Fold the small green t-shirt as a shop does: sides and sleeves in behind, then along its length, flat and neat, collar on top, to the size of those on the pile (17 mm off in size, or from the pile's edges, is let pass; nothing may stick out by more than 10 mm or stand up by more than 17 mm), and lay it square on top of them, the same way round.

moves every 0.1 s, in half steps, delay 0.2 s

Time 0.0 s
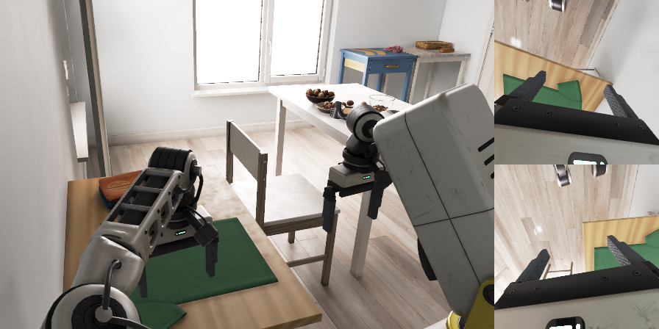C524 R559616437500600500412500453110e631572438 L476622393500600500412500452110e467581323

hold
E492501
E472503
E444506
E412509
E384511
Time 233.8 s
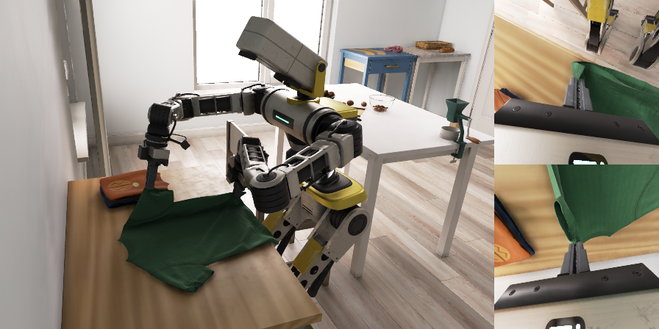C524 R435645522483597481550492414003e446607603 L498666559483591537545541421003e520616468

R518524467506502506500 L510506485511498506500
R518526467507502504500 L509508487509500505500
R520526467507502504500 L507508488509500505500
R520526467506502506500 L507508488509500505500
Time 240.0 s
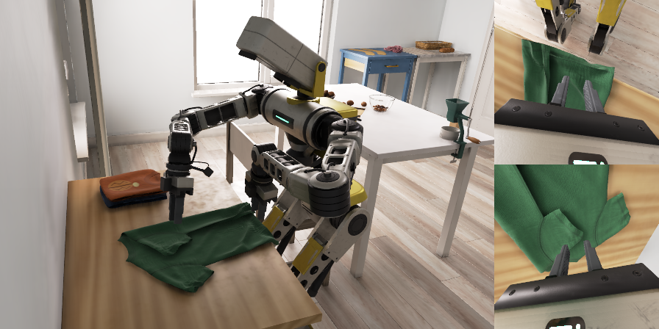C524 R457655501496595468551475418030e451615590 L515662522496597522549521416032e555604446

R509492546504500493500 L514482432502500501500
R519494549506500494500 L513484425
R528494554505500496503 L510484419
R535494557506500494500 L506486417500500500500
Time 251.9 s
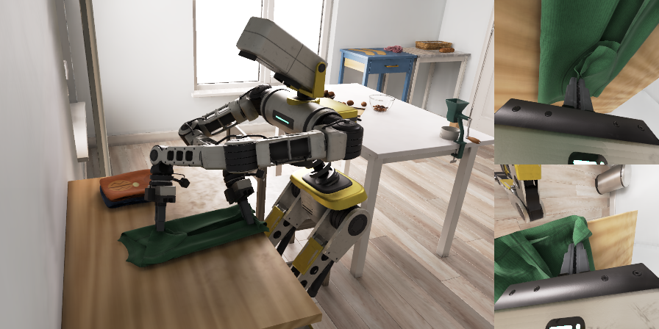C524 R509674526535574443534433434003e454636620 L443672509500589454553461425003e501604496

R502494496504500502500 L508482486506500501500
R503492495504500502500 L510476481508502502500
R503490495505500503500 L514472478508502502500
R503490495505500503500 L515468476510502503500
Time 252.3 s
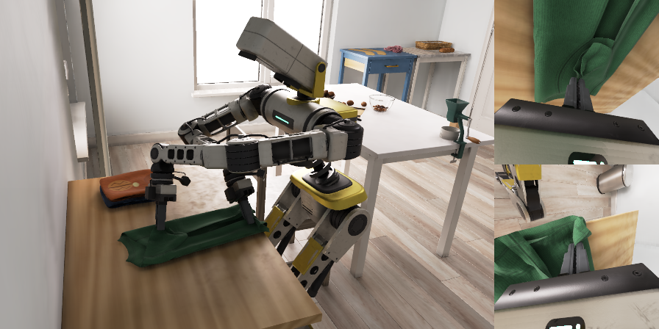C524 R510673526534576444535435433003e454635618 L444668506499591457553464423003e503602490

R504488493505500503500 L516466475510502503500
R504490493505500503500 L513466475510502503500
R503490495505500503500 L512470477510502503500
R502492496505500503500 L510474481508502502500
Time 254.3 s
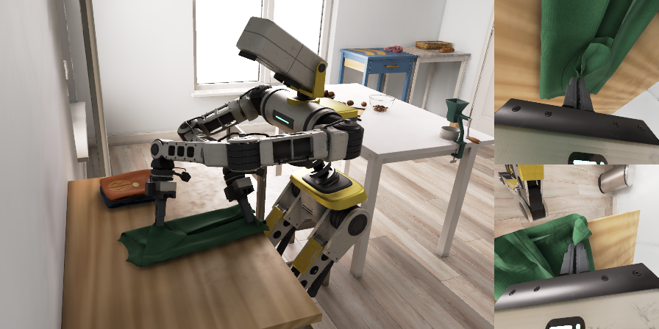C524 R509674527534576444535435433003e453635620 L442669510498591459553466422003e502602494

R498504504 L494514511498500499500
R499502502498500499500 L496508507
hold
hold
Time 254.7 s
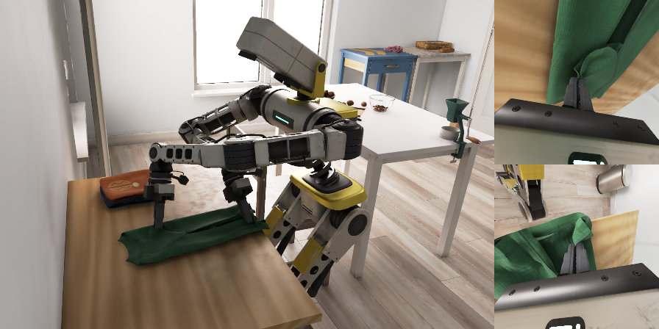C524 R508675528534574443534433434003e454635622 L441672513499590457553464423003e500604498

R500500500
hold
L500500500
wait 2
R499500502 L499500502
hold
R500498500
R501496498500500500510 L501498498498500499510
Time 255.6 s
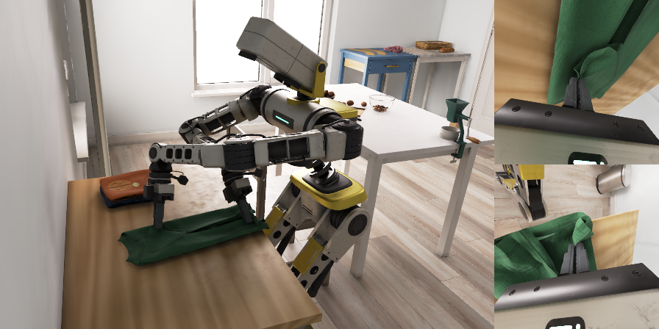C524 R508675528534574443534433434003e454635623 L441672513498590457553464423003e500604499

R502494496500500500509 L502498496498500499509
R503494495500500500514 L505496496500500500508
R503494495 L506496494
R503494495500500500513 L504496493500500500508
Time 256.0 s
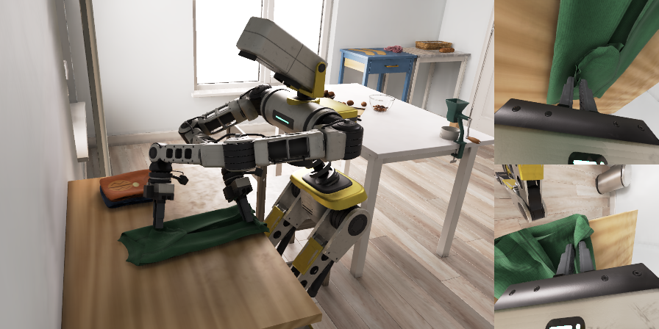C524 R509673528534574443534433434013e454635622 L441671513499590456553464423018e500604498

hold
L500500500502500501500
R495498509504500502500 L495504509511502506500
R490494519509500505500 L491506518519506510500
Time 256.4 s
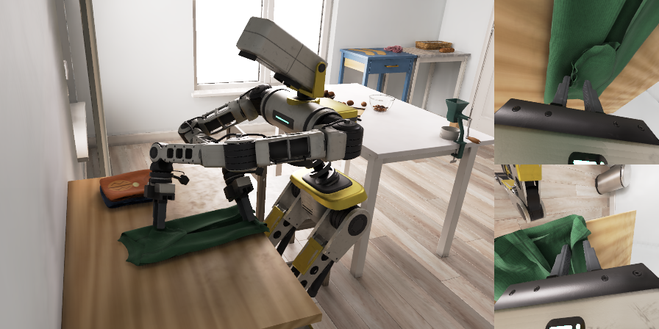C524 R509673527534574443534433434026e454635621 L442671512498590457553464423026e501604497

R486494522511500506500 L487506520523506512500
R488494523511500506500 L486506522523506512500
R489494521511498506500 L488506523519506510500
R490492519511498506500 L489504524518506509500
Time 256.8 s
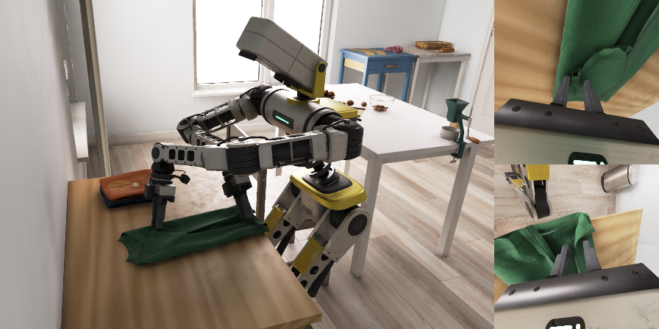C524 R506671532531579448537439429026e452631622 L439672516489595472552481417026e503604491

R493490512512500504500 L489502526516504509500
R499488502510500503503 L487502525516504509500
R505480496510500503500 L488504523516504509500
R506474494513500505500 L490500522514504508500
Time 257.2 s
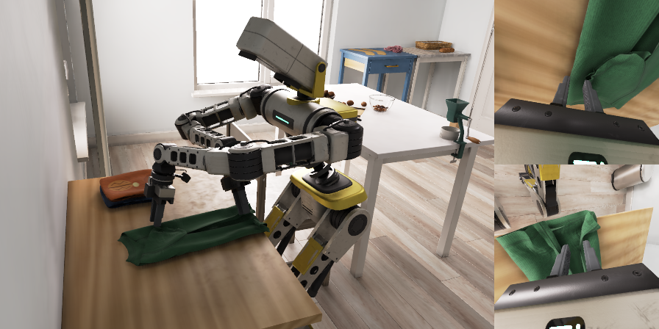C524 R505669534529584455539446425029e450628620 L437673522481597484550496413026e504606488

R506472497515498506500 L497480514511504506500
R505472496515498506500 L506462506510502503503
R505476496512500504500 L512452499511502501500
R504484497508500502500 L517452498511502501500
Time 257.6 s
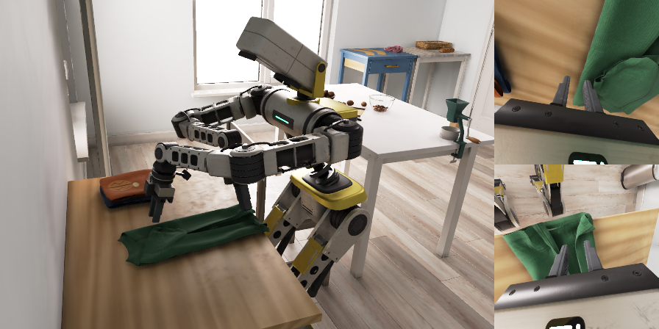C524 R506663533526590464542456420029e449623610 L436669525477597494547506412028e506605485

R501492498 L524456493510502498500
L534464484510502498500
L546468470510502498500
L557468458511500497503
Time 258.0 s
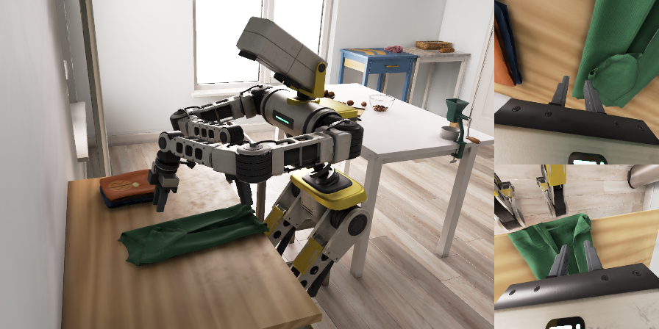C524 R507661533525591468542459419029e448620607 L441659523477597502546513412029e510601477

L567470447511500497500
L574476442513502498500
L576482439513502498500
L577490441511502497500
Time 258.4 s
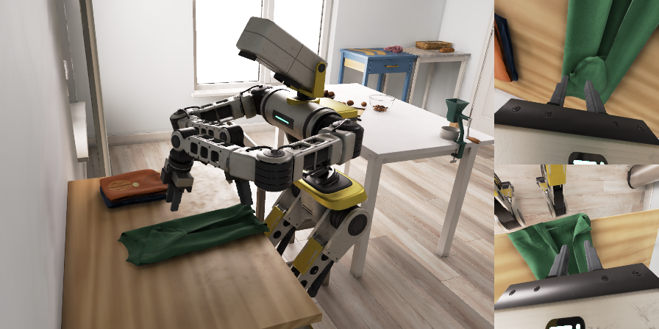C524 R507661533525591467542459419029e448621607 L456652512478597511545520413032e524600461

L573496448511502497500
L570500454511500497500
L568502457511500497500
L566504458513500498500
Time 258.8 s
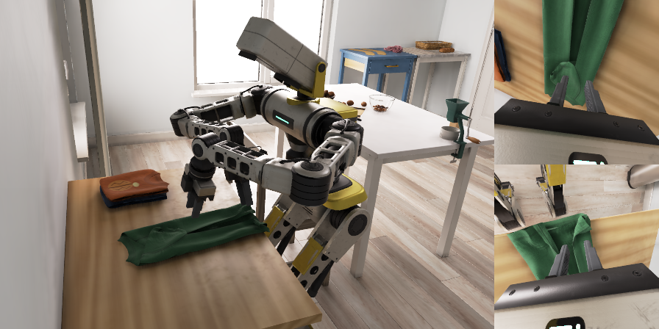C524 R507661533525591467542459419029e448621607 L472651500479596519545527415032e543601450

L562504461512500499500
L560504464510502498500
L555506468508502498500
L551508473508500498503
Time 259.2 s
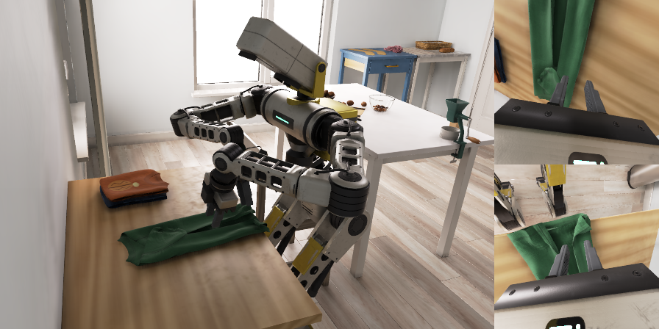C524 R507661533525591467542459419029e448621607 L486652492480594527545533417032e562603445

L545508476508500498500
L535508480505500498500
L520506488
hold
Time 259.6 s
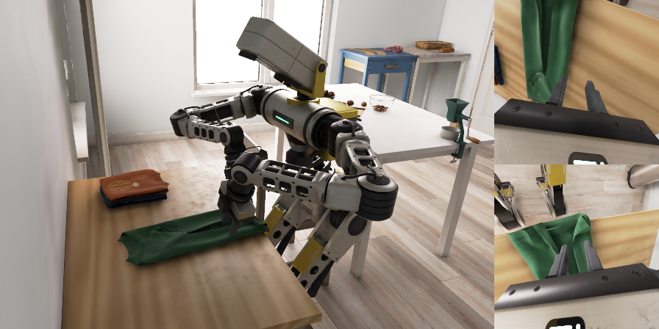C524 R507661533525591467542459419029e448621607 L496653486481593532545537419035e574604445

hold
hold
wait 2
R496502507500500500503 L509500512501500498500
R491502516501500498500 L520500527e509494500
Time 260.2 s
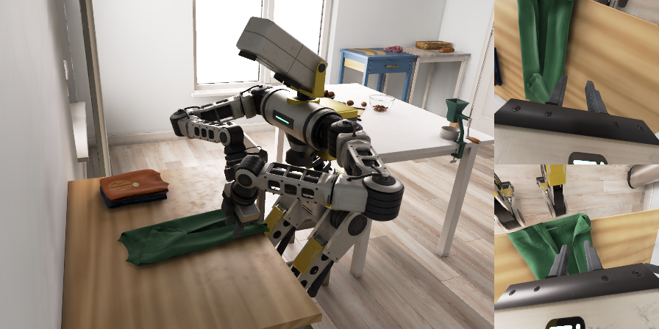C524 R507661533525591467542459419029e448621607 L497654486481593532545537419035e575604445

R488502527 L526502537501500498500e509492500
R485504537503500499503 L527506539502500496500
R477504547504500497500 L528506540
R473502554504500497500 L530508541502500496500
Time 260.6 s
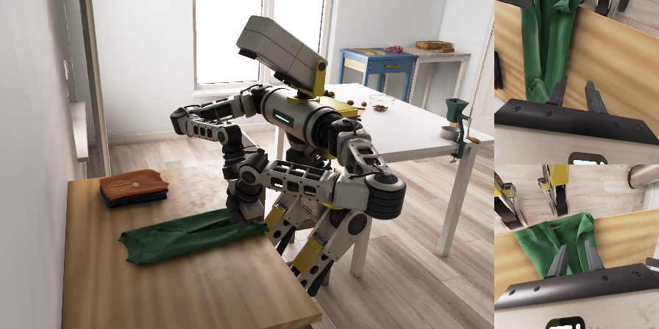C524 R505661537526591468542459419035e448620614 L501654492483593533546537419035e577603445

R473504558504500497500 L530510546502500496500
R472506560504500497505 L528514545502500496500
R471506557504498497500 L526516544504500497500
R475504555505498498500 L526518541504500497500
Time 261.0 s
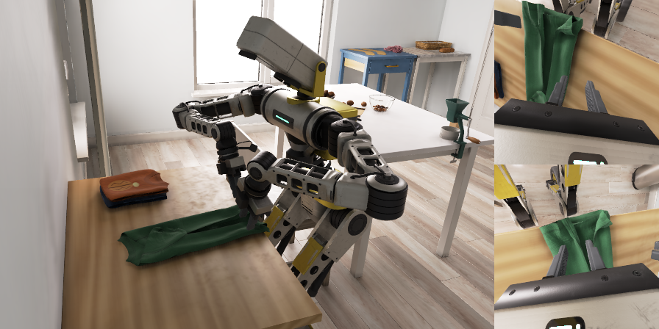C524 R499662549528591470541461417040e448619630 L508656501485593534547537420035e577604445

R478504549 L522520539503500495500
R480504541503500499500 L519522537
R484502530 L516522534502502496500
R490502519503500499503 L513524530502502496500
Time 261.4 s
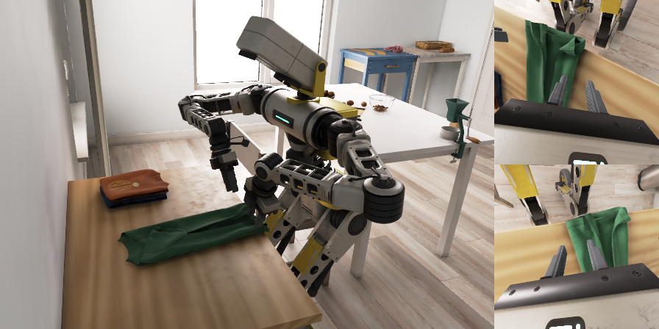C524 R494663561529592473541462417040e452616644 L513660510488592536548537421035e575606445

L509524525502500496500
R499500502 L508524523
L506526519
R500500500 L504528518
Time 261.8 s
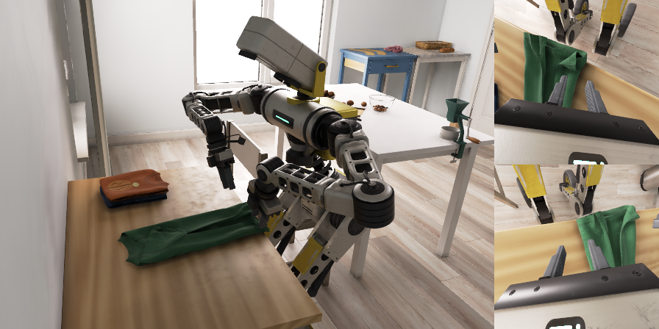C524 R492664564530592474541463416043e453615647 L515665517490592537548537421035e571609445

L501528514e486508501
L502524510500500500492
L499514506
L499508506500500500494
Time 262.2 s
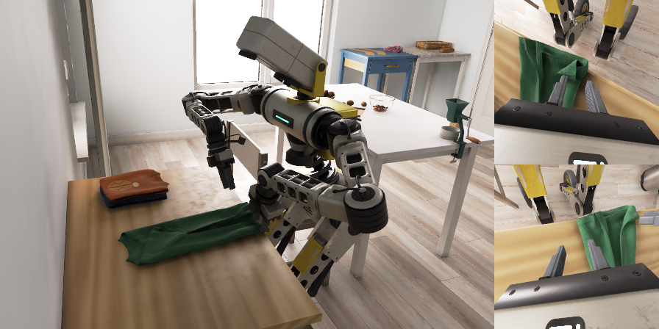C524 R492663564529592474541463416043e453615647 L516672520490592537548537421034e568612446

L499504506
L499502506500500500493
hold
L498502504500500500494
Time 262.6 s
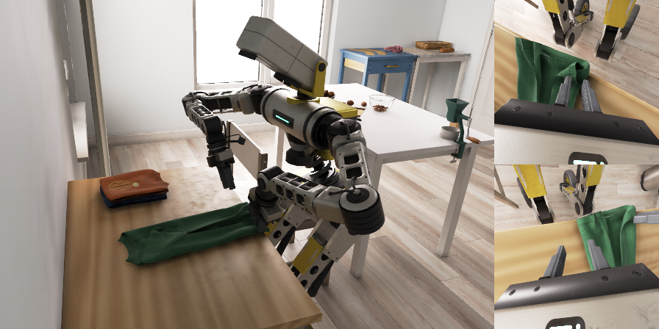C524 R492664564529592474541463416043e453615647 L516673522490592537548537421014e567613446

L498502504
L500502504
hold
hold
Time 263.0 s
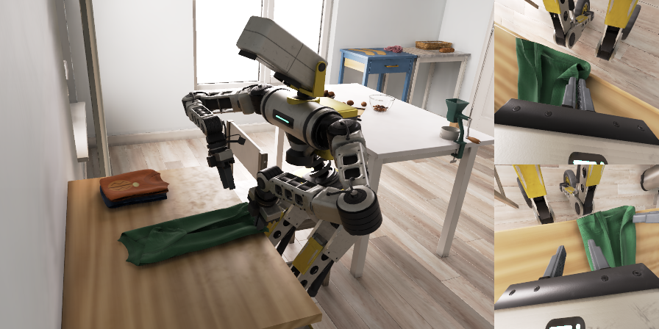C524 R492664564529592474541463416043e453615647 L516674522490592537548537421006e566613446

L500500500500500500495
hold
hold
hold
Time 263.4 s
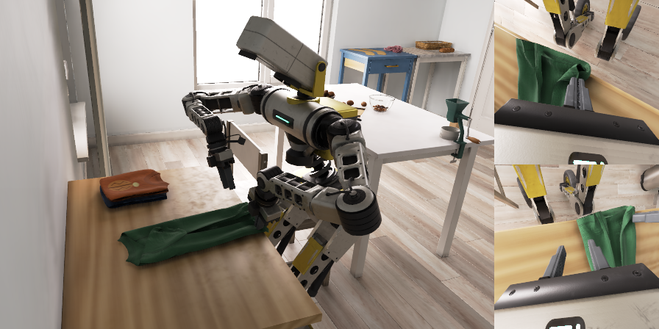C524 R492664564529592474541463416043e453615647 L516674523490592537548537421002e566614446

L499498502
L500492504496500498500
L503486506491502495500
L504482509489502492500
L504482509487502491500
L503482511482502491500
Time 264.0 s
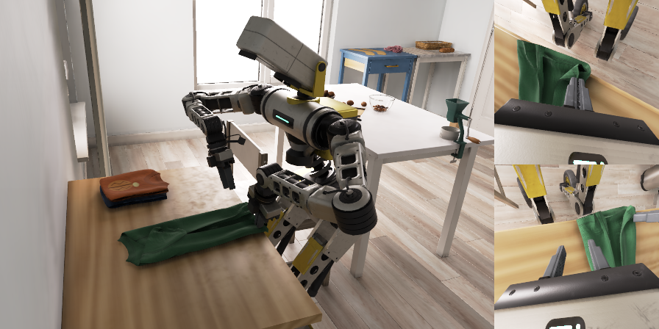C524 R492664564529592474541463416043e453615647 L516672524493594533549533419002e560613447

L504486514481502490500
L505490516481502490500
L505496516481502490500
L504502518480502487500
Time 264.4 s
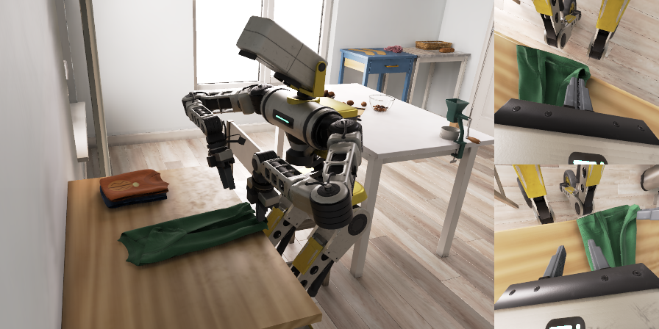C524 R492664564529592474541463416043e453615647 L517668527500598521549518415002e545612450

L503506520481504485500
L501508519481504485500
L501512519480502487500
L501516519483502489500
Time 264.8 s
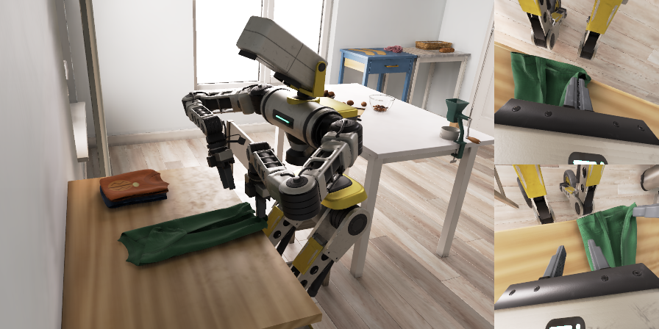C524 R492664564529592474541463416043e453615647 L518669531511599506548500412002e529612459

L501516519485502490500
L502518517487502491500
L501516514489502492500
hold
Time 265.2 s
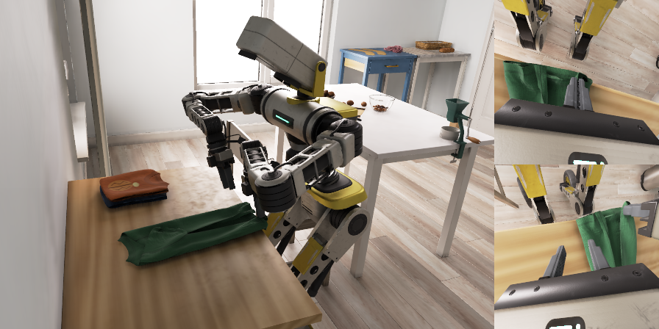C524 R492664564529592474541463416043e453615647 L518672535519598493546484413002e519614469

L499502502498500499500
hold
L500500500
hold
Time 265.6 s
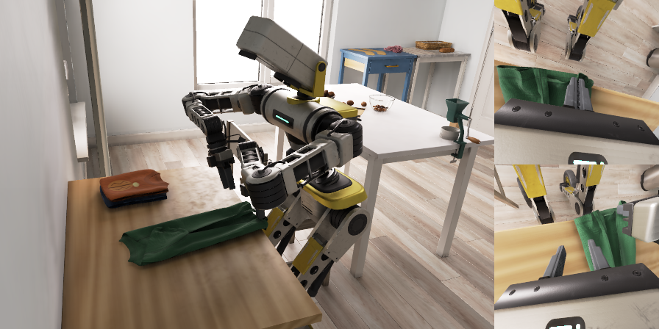C524 R492664564529592474541463416043e453615647 L518674536522597489545480413002e517615471

L499504502
L497506505
L494506511505500503500
L493504512511498506510
L493502512512498507500
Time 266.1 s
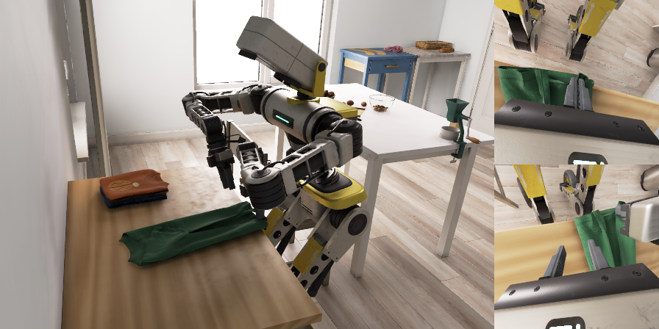C524 R492664564529592474541463416043e453615647 L517675537521597490545481413002e517615472

L493502512512498507520
L491502516511498506500
L488502518511498506500
L486500522512498507500
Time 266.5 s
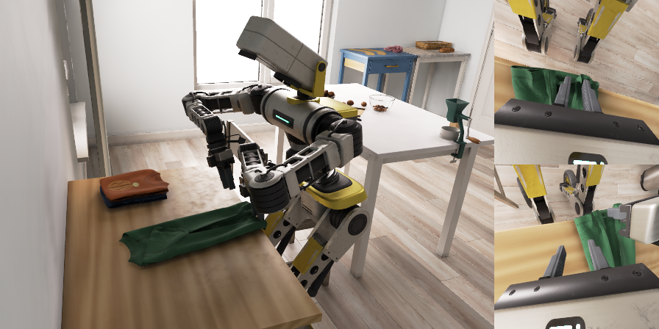C524 R492664564529592474541463416043e453615647 L516675540516599499547491412022e519617470

L485500524512498507500
L490500515
L497500505
hold
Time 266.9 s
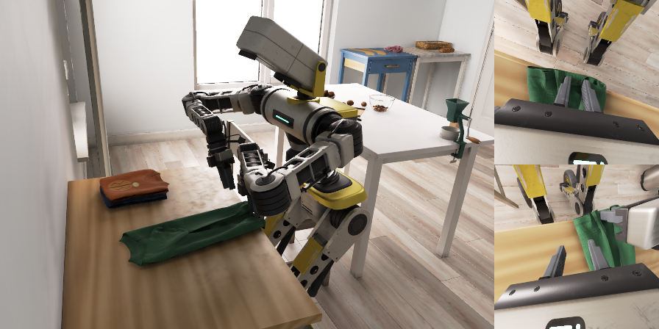C524 R492664564529592474541463416043e453615647 L513675544512599507549500413022e519618470

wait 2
R500498500 L500498500
R500486500e499482502 L500486500e498482499
R500470500e499466502 L500470500e498464499
R500458500e501458503 L500458500e501456498
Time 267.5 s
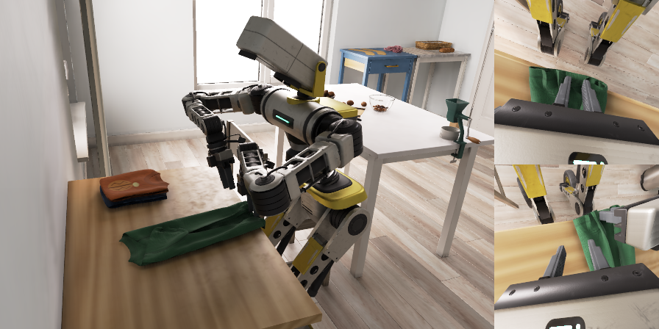C524 R492662564530592474541463416043e453614647 L513674545512599507549500413022e519616470

R500456500e501456503 L500456500e501456498
R500460500e501456503 L500460500e501458498
R500470500e501466503 L500470500e501468498
hold
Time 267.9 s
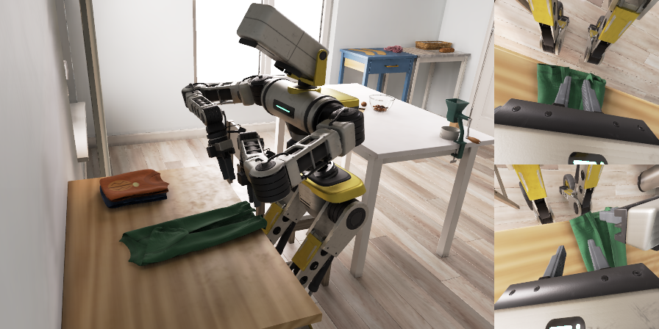C524 R492653564529592474541463416043e453604647 L513664545512599507549500413022e519607470

hold
hold
hold
R500498500
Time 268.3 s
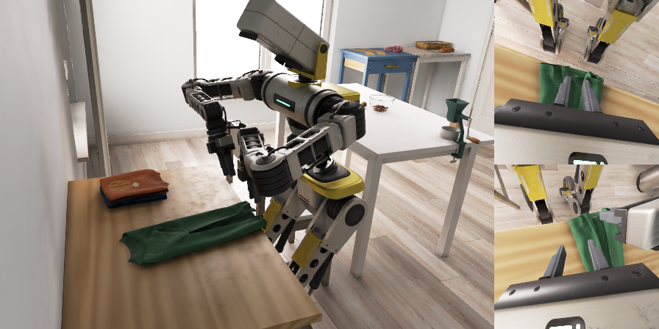C524 R492651564529592474541463416043e453602647 L513663545512599507549500413022e519605470

R500500500500502500500 L501498498502498501500
R500504500502510496500 L502500492504490502500
R502508501504520493500 L503502486506480501503
R504512502505524491500 L503502481507476499500
R504514500505526491500 L504502480507474499500
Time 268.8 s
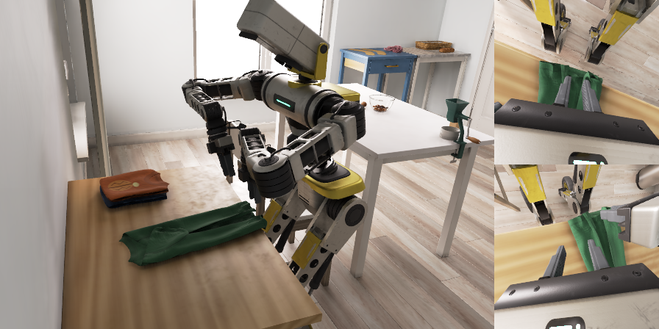C524 R492652564530592473533464413043e454603648 L513663543511599510555502417025e522606467

R504514500505528491500 L504502480509472500500
R504512500506528489500 L504504480509470500504
R504512500506530489500 L504504480509468500500
R504514500506532489500 L505504482509468500500
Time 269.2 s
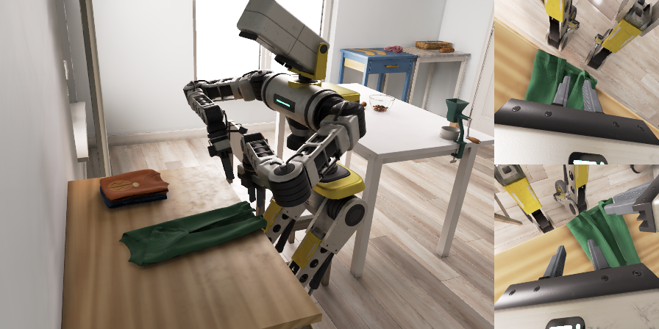C524 R493655565531590470512465407043e455605650 L514663538508598519572507431029e532607459

R506516501507532488500 L505504482509468500500
R506514501507532488500 L504504484511466501504
R506514501507534488500 L503504486511464501500
R507514499507534488500 L504504488511466501500
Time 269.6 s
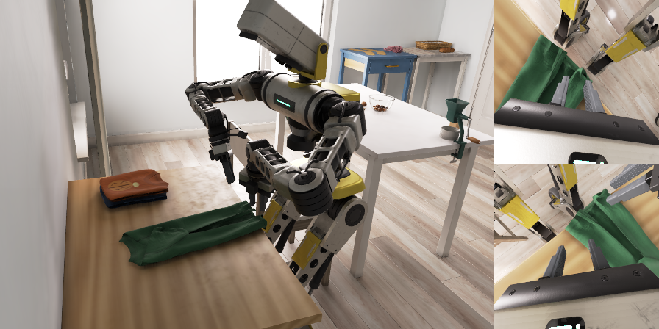C524 R494658565531589467485470406043e457607652 L515664534502596527587512452033e543608454

R507514499506532489500 L502504492510466498500
R507514499506532489500 L504506493509466496503
R509514496506532489500 L503506495509466496500
R511514492507530490500 L503506495510464494500
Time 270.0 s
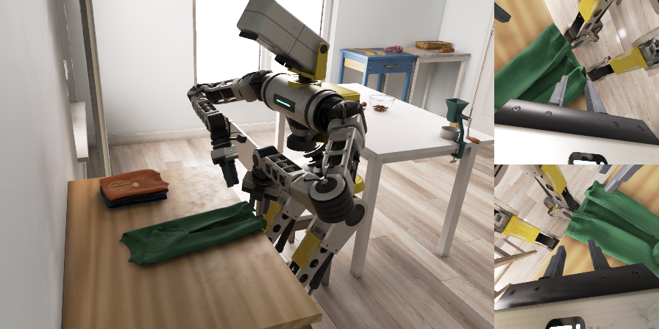C524 R495661565530588463459477412043e459609654 L516665532494594534596514478036e554610451

R515514490507528490500e496514486 L502506496510466494500
R515514485506530489500 L502506496510466494503
R516512483506530489500 L504506497510468494500
R517512482506528489500 L504506497510468494500
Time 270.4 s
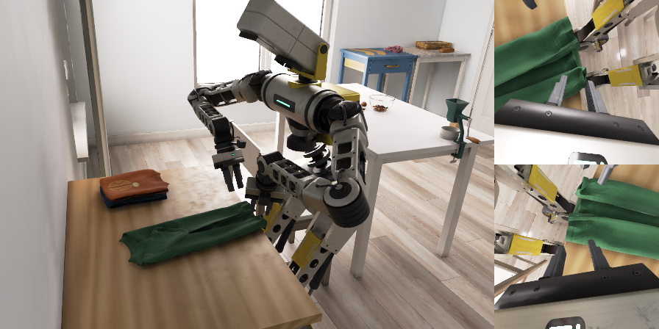C524 R498665562528588461439486422043e458613651 L516667531489591539599510505039e561611449

R518512480506526489500 L504506497510468494500e526498498
R517512482505526491500 L504506497507470495500
R515510481505526491500 L504506500507472495500
R518510480505524491500 L504506502509474496503
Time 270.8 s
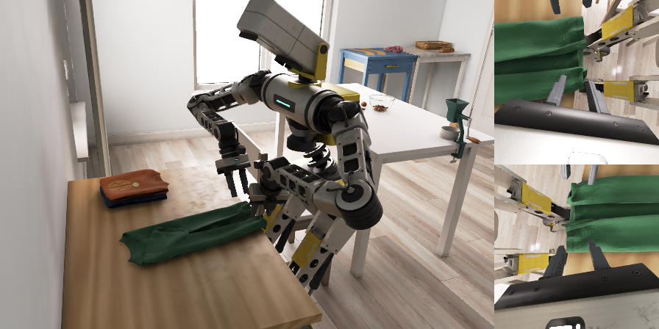C524 R502667558527587459423494436043e459619647 L517668531483589542596505529039e567612449

R517508482504522493500 L503506499507476495500
R515508485506518494500 L503506499507478495500
R509504491503510495500 L502504501504486497500
R502502496501504498500
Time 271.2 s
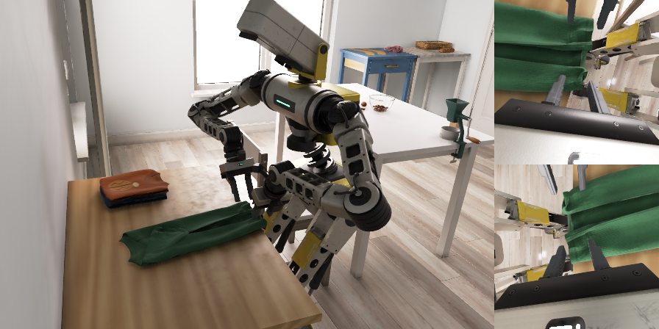C524 R506669554525587458413501450043e460625642 L518669531478587543588499547042e572613449

hold
R500500500
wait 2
R494498506498490504500 L501498494498510504500
R487496511498482508500 L501496485495518504500
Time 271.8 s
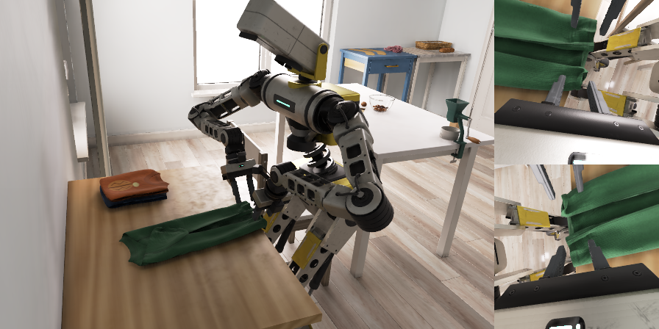C524 R506670554525587458412502452043e460625641 L518670531478587543587498549042e572613449

R484494512498478508500 L502494483494522506500
R486494513498476508500 L502494483494522506500
R486496513498476508500 L502496483494524506500
R486496513498476508497 L502496483493526505500
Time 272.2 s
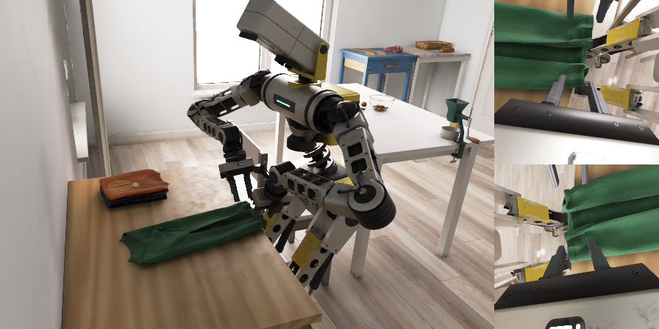C524 R503668556526588460420497440043e459621644 L518669528480588543593503536042e574610448

R484496512499474511497 L502496483492526507500
R484496512499472511500 L502498483494526508500
R485498510497472510500 L500498484494528508500
R486498509497472510500 L499498486492528507500
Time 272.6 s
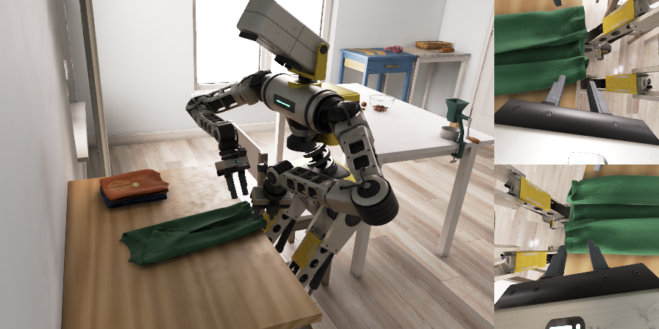C524 R500668559527589464433490426040e457617645 L519668524484589542598510517042e574607447

R489498508499472511500e488480498 L499498488492530507500
R489498508499470511500 L498498490492530507500
R491498504497470510500 L498498492491530509500
R493500501498470512500 L496500495491530509497
